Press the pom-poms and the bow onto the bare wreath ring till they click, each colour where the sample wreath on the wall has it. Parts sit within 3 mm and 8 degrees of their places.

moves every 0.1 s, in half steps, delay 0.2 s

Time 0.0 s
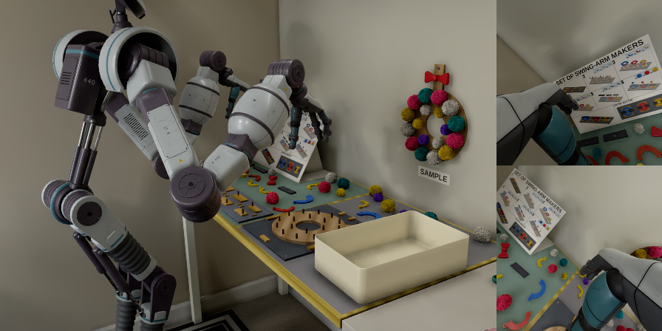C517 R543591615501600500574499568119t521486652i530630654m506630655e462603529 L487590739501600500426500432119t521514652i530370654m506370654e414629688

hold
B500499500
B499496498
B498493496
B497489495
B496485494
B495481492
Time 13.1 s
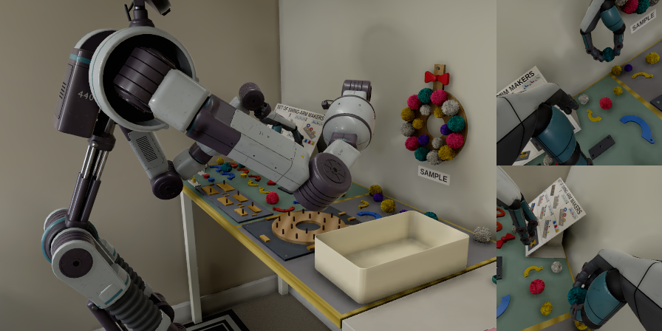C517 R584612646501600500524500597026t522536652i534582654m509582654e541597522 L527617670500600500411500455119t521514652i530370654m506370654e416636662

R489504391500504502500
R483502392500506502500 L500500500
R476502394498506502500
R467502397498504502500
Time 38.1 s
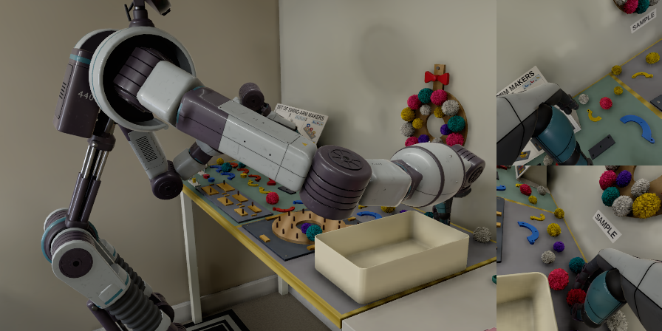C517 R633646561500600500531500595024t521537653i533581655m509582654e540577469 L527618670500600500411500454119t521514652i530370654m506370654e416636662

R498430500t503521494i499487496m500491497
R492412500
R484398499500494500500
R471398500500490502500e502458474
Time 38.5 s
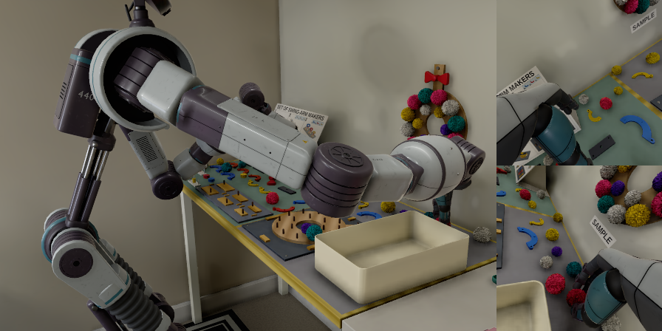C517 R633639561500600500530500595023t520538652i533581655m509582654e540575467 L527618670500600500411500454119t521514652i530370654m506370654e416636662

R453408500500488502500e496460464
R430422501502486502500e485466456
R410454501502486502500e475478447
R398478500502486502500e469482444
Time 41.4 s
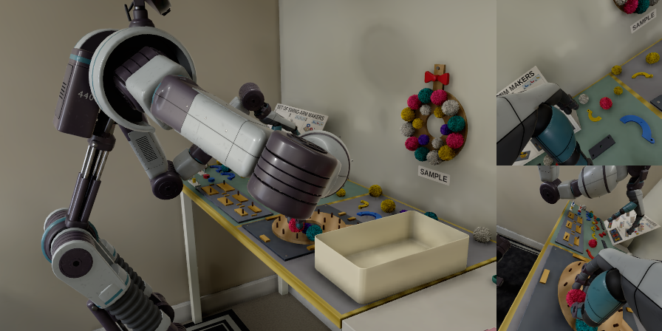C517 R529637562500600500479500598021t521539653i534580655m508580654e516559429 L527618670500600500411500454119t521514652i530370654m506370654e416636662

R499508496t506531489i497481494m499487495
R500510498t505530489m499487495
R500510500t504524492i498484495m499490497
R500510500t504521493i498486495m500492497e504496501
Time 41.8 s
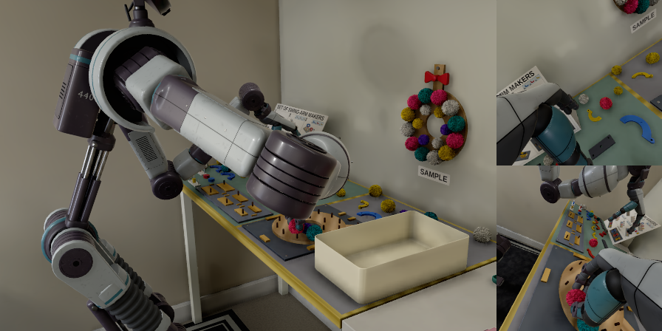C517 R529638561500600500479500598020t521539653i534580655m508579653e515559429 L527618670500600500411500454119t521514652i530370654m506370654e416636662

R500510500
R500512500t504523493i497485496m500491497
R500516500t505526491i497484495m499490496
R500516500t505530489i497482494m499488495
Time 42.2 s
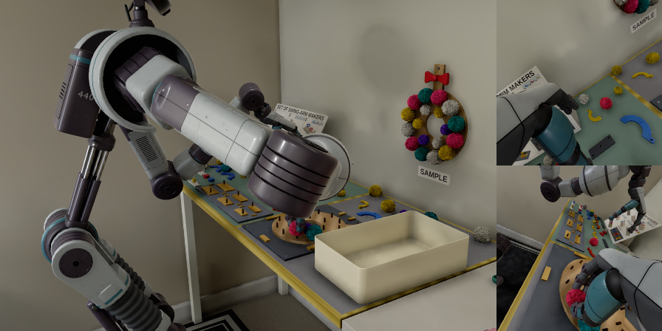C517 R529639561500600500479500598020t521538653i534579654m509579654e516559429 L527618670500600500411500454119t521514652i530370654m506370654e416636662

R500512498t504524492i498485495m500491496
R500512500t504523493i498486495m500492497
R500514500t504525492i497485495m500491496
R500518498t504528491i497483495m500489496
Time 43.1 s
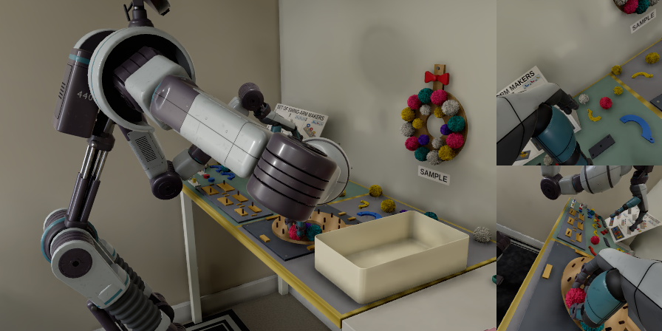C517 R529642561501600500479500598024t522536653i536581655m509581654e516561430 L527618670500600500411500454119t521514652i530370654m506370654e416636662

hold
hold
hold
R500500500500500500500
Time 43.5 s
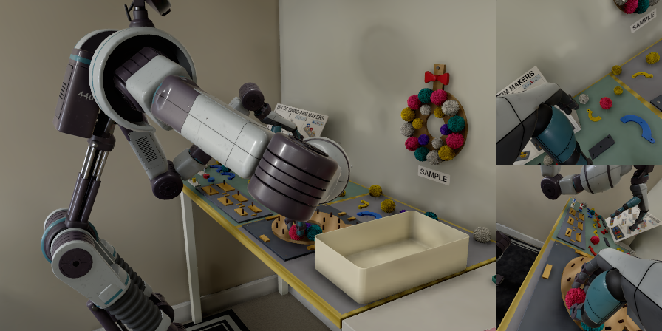C517 R529642561501600499479501598026t521535653i536581655m508582655e516560430 L527618670500600500411500454119t521514652i530370654m506370654e416636662

hold
Rt504532489i496482494m500486494
Rt504527491i496484495m500488495
Rt504523493i496486496m500490496
Rt502512497i498493498m500495498
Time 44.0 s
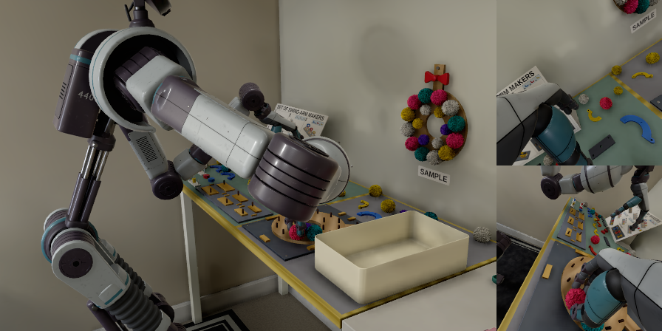C517 R529642561501600499479501598027t520535653i536582655m508582655e516561430 L527618670500600500411500454119t521514652i530370654m506370654e416636662

Rt500501500i500499500m501500500
Rt500499500i501500500m500501500
Ri500501500
Rm500501500
Rt500500499i499501500m500501500
Rt500496500i499505500m500505500
Rt501492500i499508499m501510500
Ri498507499m501510500
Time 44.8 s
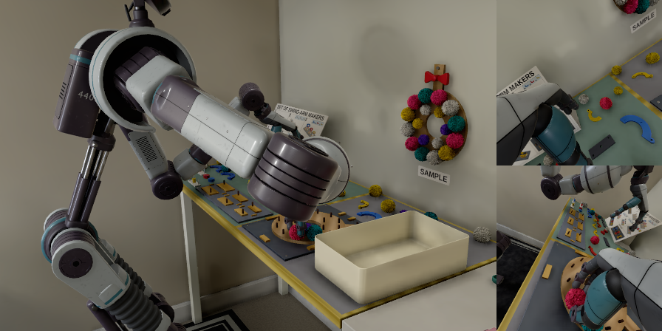C517 R529642561501600499479501598032t520532653i536584655m508584655e516560430 L527618670500600500411500454119t521514652i530370654m506370654e416636662

Rt501497500i498502500m501503500
Ri499499500m500498500
Rt500501500m500497500
R500492500
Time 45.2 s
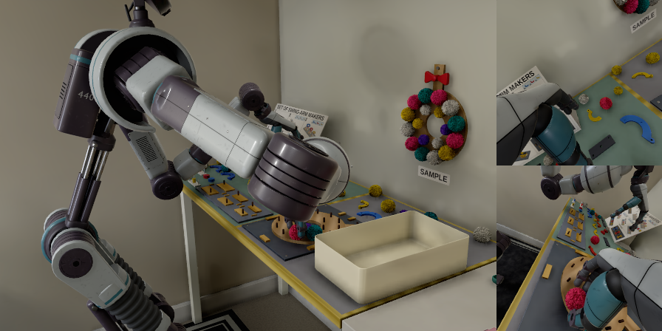C517 R529642561501600499479501598046t521525653i534591655m509592655e516560430 L527618670500600500411500454119t521514652i530370654m506370654e416636662

R500474498502500502500
R504448499
R508424500
R529416498501498496500t500497500i500503500m500503500
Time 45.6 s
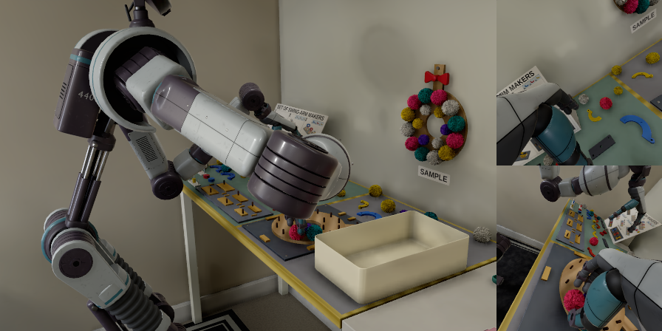C517 R530638561500600500479500598044t521526653i534590655m509590655e516559429 L527618670500600500411500454119t521514652i530370654m506370654e416636662

R561426495502496492500t500496500m500504500
R587450495502494492500m500503500
R604476494502492492500
R610494493502494492500
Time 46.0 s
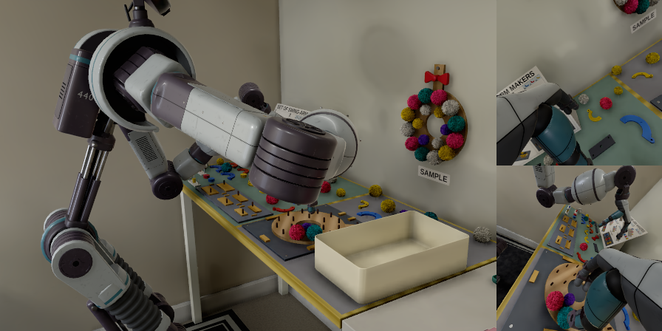C517 R538621560504600501477500597049t521523653i534593655m509593655e516553428 L527617670500600500411500454119t521514652i530370654m506370654e416636662

R612500494502494490500
R610500493502494490500e523516526
R610502493502494490500e525516528
R610502493502494490500e526520532
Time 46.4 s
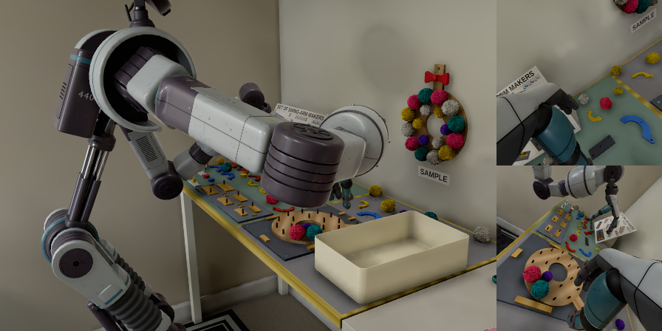C517 R562620559509599503472499596050t521522653i534593655m509594655e520556432 L527618670500600500411500454119t521514652i530370654m506370654e416636662

R610502491502494490500e527522535
R610502491502494490500e528524539
R610502493502494490500e530522541
R610500493503494488500
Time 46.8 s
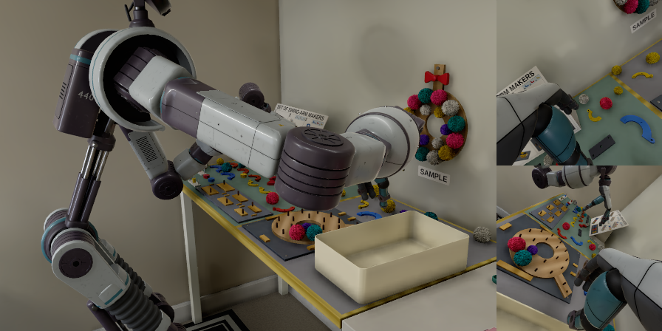C517 R586620557515599506467499594051t521522653i534593655m509594655e526560439 L527618670500600500411500454119t521514652i530370654m506370654e416636662

R610502493503496488500
R610502493503496488500
R610500493502494490500
R610502493500494490500
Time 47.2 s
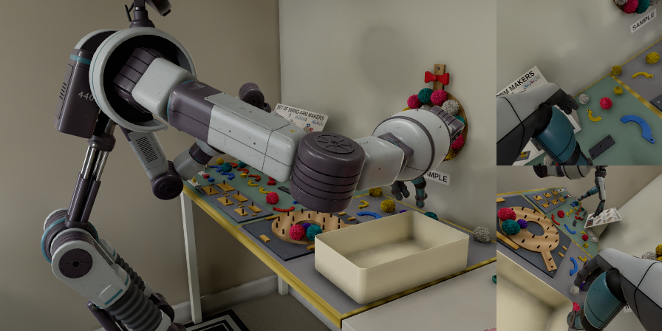C517 R610620556521597510463499593051t521522653i534593655m509594655e532565448 L527618670500600500411500454119t521514652i530370654m506370654e416636662

R612502494501494488500e540504570
R610504491503496488500e541498573
R610506491502496490500
R600524493502496490500
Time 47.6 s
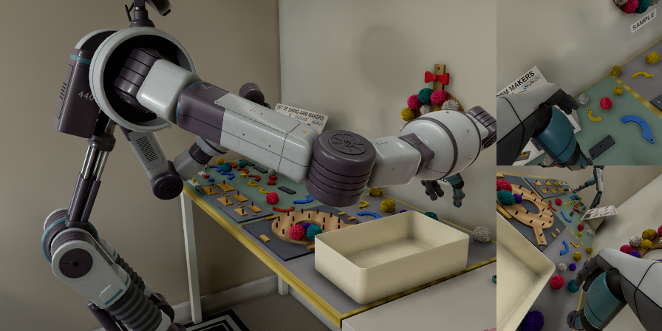C517 R634620554527595513458499591051t521522653i534593655m509594655e541568463 L527618670500600500411500454119t521514652i530370654m506370654e416636662

R583542496502496490500
R556552496500496492500
R529546498
R511532498497500495500
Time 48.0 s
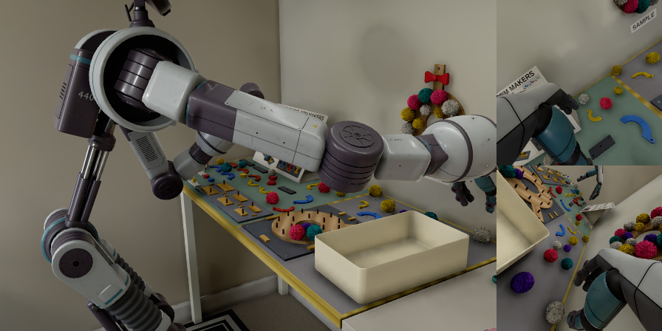C517 R654626553531593518455498589051t521522653i534593655m509594655e549569482 L527618670500600500411500454119t521514652i530370654m506370654e416636662

hold
R498504498
hold
R500502500
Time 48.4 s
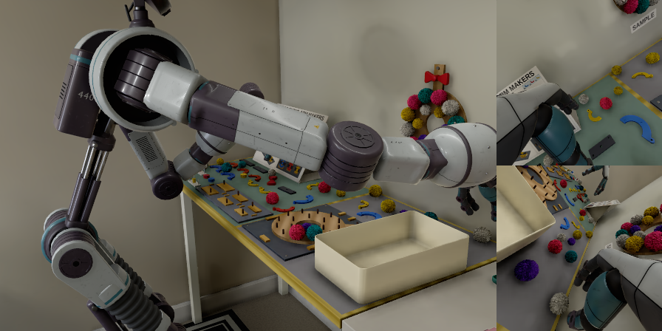C517 R657631553533593517454500589051t521522653i534593655m509594655e550570488 L527618670500600500411500454119t521514652i530370654m506370654e416636662

hold
hold
R500500502
hold
R502500500
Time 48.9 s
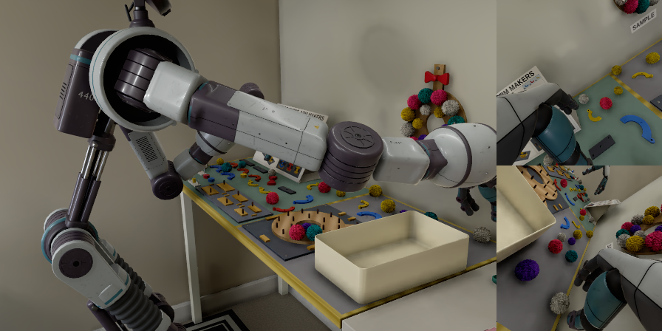C517 R656632553533593517454500589051t521522653i534593655m509594655e550570488 L527618670500600500411500454119t521514652i530370654m506370654e416636662

hold
R500500500
R500502500
R500518500
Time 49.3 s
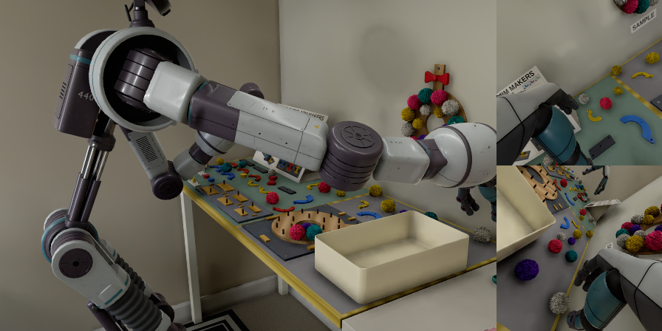C517 R657632553533593517454500589051t521522653i534593655m509594655e550570488 L527618670500600500411500454119t521514652i530370654m506370654e416636662

R502536500t500503500i500498500m500498500
R502554500t500506500i500495500m500495500
R502560500t500506500i500495500m500495500
R500552500t500505500i500495500m500495500
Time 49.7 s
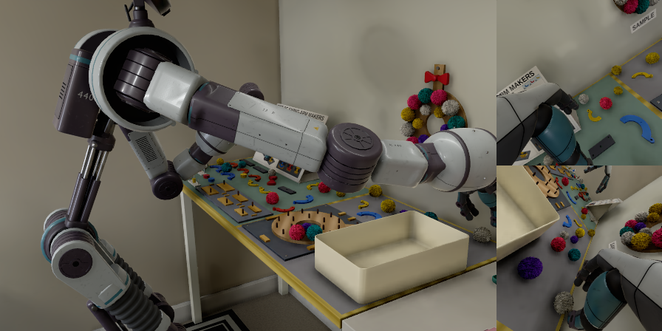C517 R657637553533593517454500589048t521524653i534592655m509593655e550571490 L527618670500600500411500454119t521514652i530370654m506370654e416636662

R500536500t500504500i500495500m500495500e500506510
R500516498t500504500i500495500m500495500e500500502
Rt500504500i500495500m500495500e498500500
Rt500501500i500499500m500499500
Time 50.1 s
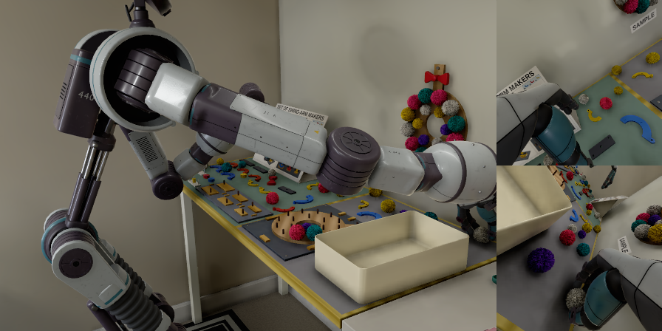C517 R657647553533593517454500589035t521530653i534585655m509586655e550575494 L527618670500600500411500454119t521514652i530370654m506370654e416636662

R500502500t501509498i499496499m500496498
Rt501518495i499493498m500493497
Rt502524493i498489497m500489496
hold
Rt502522494i499488497m499488496
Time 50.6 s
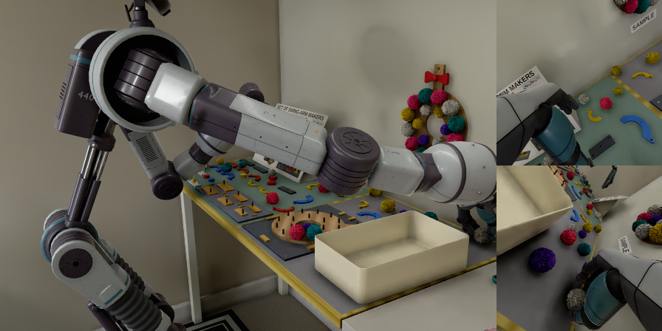C517 R657647553533593517454500589030t522533653i534583655m509584654e550575494 L527618670500600500411500454119t521514652i530370654m506370654e416636662

R500490500
R500474500
R498450502
R495428503502500500500
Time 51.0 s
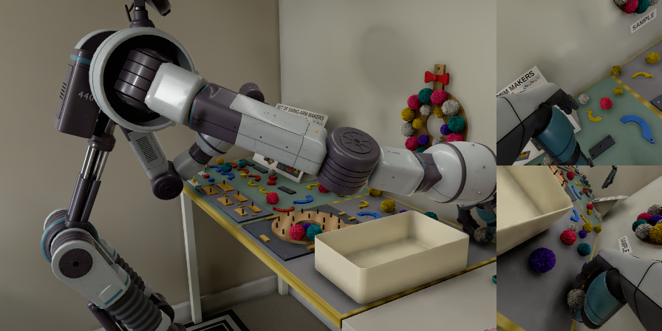C517 R657646553533593517454500589025t522536652i534581654m509582654e550574494 L527618670500600500411500454119t521514652i530370654m506370654e416636662

R486414509502502500500
R470410516e489476438
R447430527500502500500e482484431
R426462539500504500500e472500430
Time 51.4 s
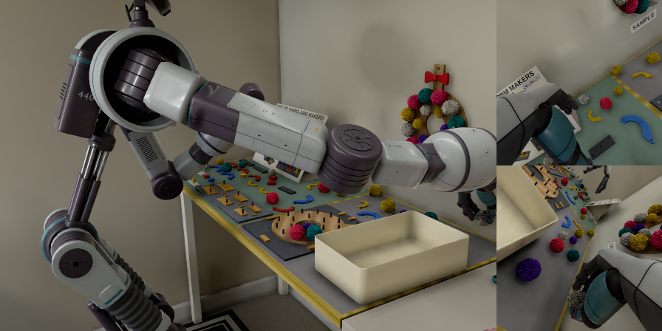C517 R656632554533593517455500589023t522537652i534580654m509581654e550571487 L527618670500600500411500454119t521514652i530370654m506370654e416636662

R412490548e469512436
R407500551502502500500e471512445
R403502548503502503500e472510449
R403500542503502503500e472504451
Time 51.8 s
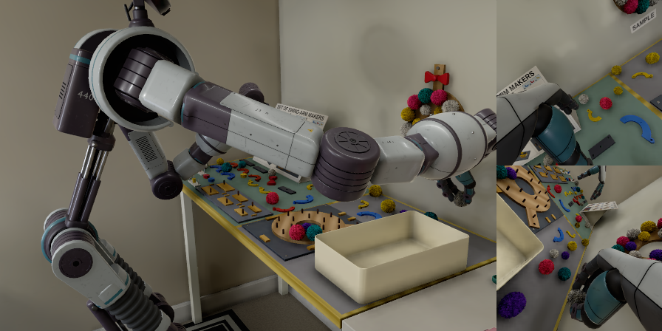C517 R641622562535593515457501590023t522537652i534580654m509581654e544570472 L527618670500600500411500454119t521514652i530370654m506370654e416636662

R401502533502502502500
R398502525502502500500
R394502516502502500500
R394502507502502502500
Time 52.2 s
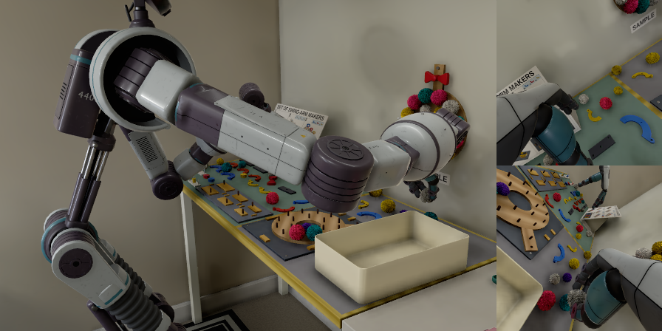C517 R620622571535593515459501591023t522537652i534580654m509581654e538571461 L527618670500600500411500454119t521514652i530370654m506370654e416636662

R396500500502502502500
R395502491502502502500e465474443
R397500484502502502500e464466441
R396500479502502502500t500519494
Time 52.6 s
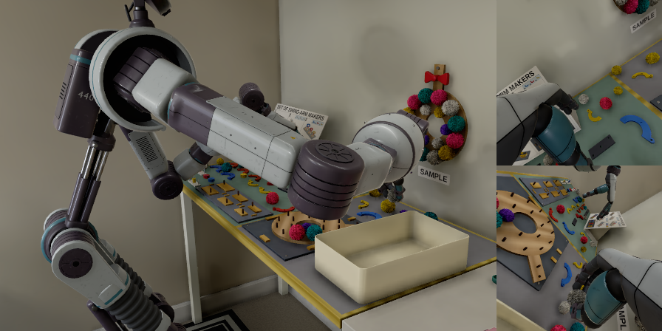C517 R598622573535593514461500592023t522537652i534580654m509581654e531569449 L527618670500600500411500455119t521514652i530370654m506370654e416636662

R397502475500502502500
R399500474500504500500
R401506474
R405520477502502502500
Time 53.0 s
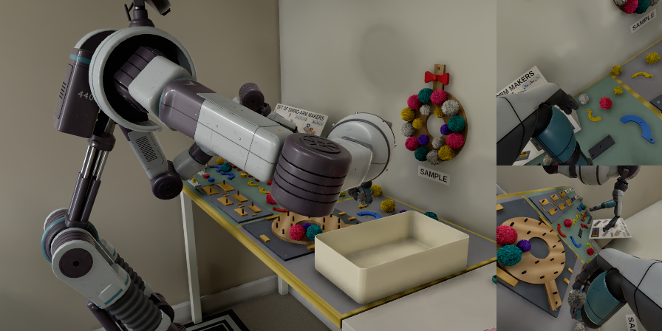C517 R575622569535593514463500593023t521537652i534580654m509581654e523562437 L527618670500600500411500455119t521514652i530370654m506370654e416636662

R422540481502502502500
R450562487500502502500
R475568492
R492554498
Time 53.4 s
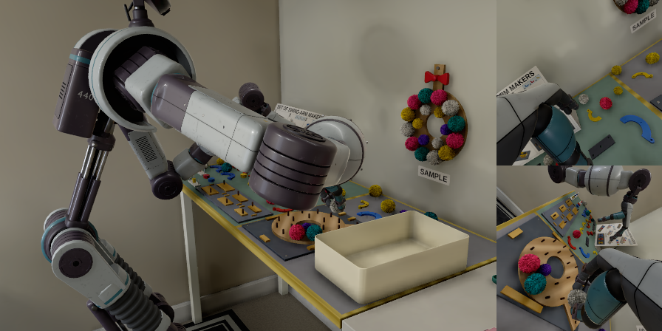C517 R555626564536592513466500594023t521537652i534580654m509581654e516555428 L527618670500600500411500455119t521514652i530370654m506370654e416636662

R500530500500500500500
R500512500
hold
Rt502518495
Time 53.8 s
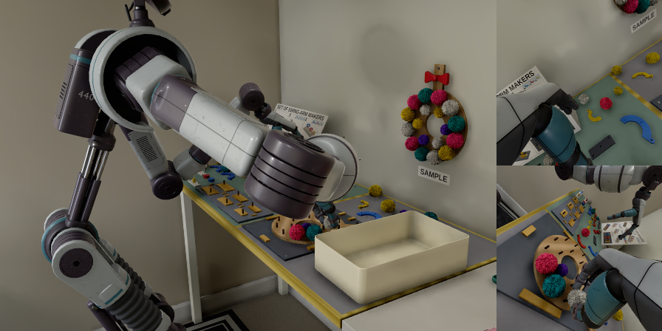C517 R553638563535593513466500594023t521537652i534580654m509581654e514559428 L527618670500600500411500454119t521514652i530370654m506370654e416636662

hold
R498502500t503525492i498487496m499487495
R496504499t503527491i498486496
R496508499t503529490i498484495m499485494
R498510500
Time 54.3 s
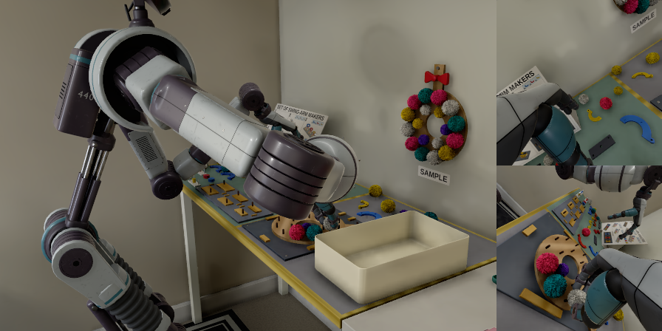C517 R552638563535593513466500594022t521537652i534579654m509581654e514559428 L527618670500600500411500454119t521514652i530370654m506370654e416636662

R500510500
R500510500
R500512500
R502516500
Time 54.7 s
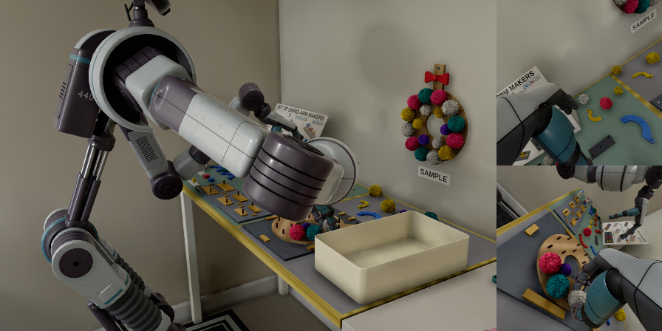C517 R552640563535593513466500594021t521538652i534578654m508580654e514560428 L527618670500600500411500454119t521514652i530370654m506370654e416636662

R504520499
R504520499
R504510499e504498501
R500512498
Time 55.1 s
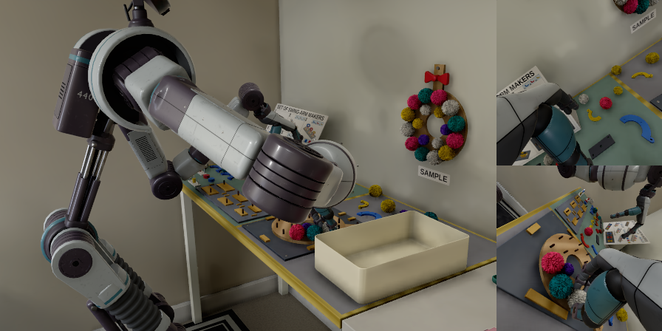C517 R552642563535593513466500594022t520537653i534578654m508580654e514561428 L527618670500600500411500454119t521514652i530370654m506370654e416636662

R502516498
R502520498t505531489
R502524498
R503528497
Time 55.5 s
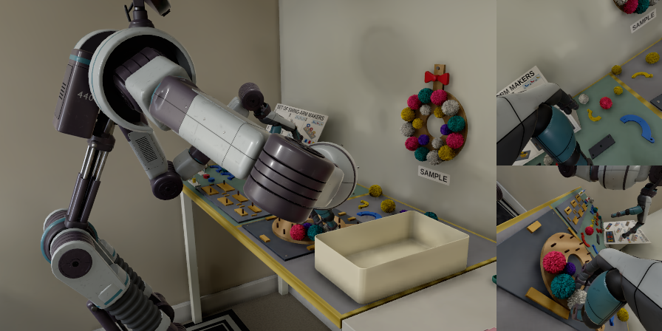C517 R552643563536592513466500594023t520536653i534578654m508580654e515561429 L527617670500600500411500454119t521514652i530370654m506370654e416636662

R502502498500500500500
hold
R504504499500500502500
hold
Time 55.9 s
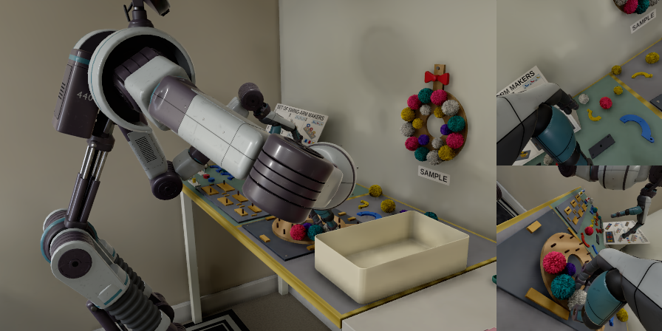C517 R552643563536592514466499594025t519534653i534579654m507581654e515561428 L527618670500600500411500454119t521514652i530370654m506370654e416637662

hold
hold
R502500500
hold
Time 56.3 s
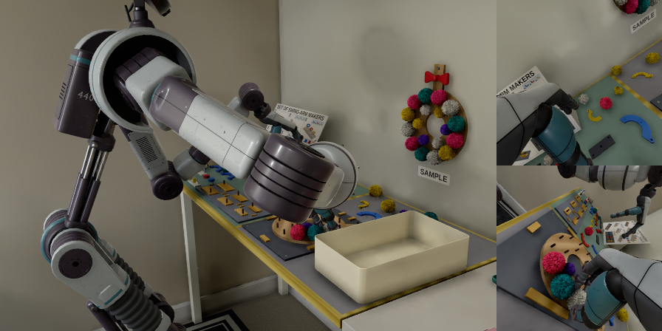C517 R552643563535593514466499594026t520534653i535579654m508582654e515560428 L527618670500600500411500454119t521514652i530370654m506370654e416637662

hold
R500502500
R500500500
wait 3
Rt503532489i497485495
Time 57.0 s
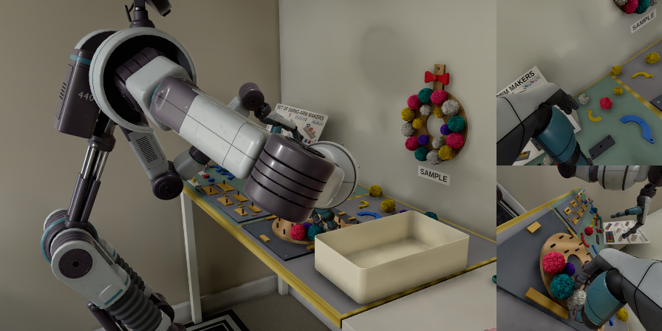C517 R552642563535593513466500594028t520533653i535580655m508583655e515560428 L527618670500600500411500454119t521514652i530370654m506370654e416637662

Rt501516496i498493498m500492497
Rt501500500i500499500m500499500
Rt500499500i500501500m500501500
hold
Ri500501500m500501500
Rt500499500i500501500m500501500
Rt500495500i500506500m500505500
Rt501493499i499509499m501508499
Rt501495500
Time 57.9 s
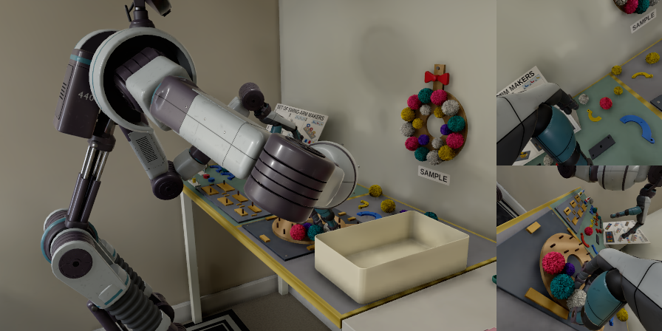C517 R552642563535593513466499594033t520530653i535582655m507585655e515560428 L527618670500600500411500454119t521514652i530370654m506370654e416636662

Rt501499500i499503500m501501500
R500492500i499500500m501498500
R502478498t500502500
R510456500498500500500t500501500i500499500
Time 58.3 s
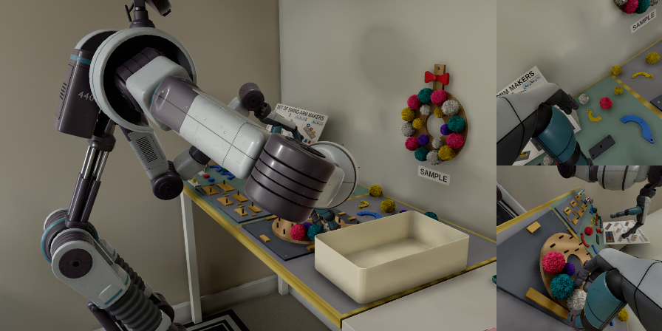C517 R552642563535593513466499594047t521524653i534591654m508592654e515560428 L527618670500600500411500454119t521514652i530370654m506370654e416637662

R520438504t500499500i500501500m500501500
R546442512500500502500t500496500i500504500m500504500
R577460521499500504500
R596482527499500506500m500502500
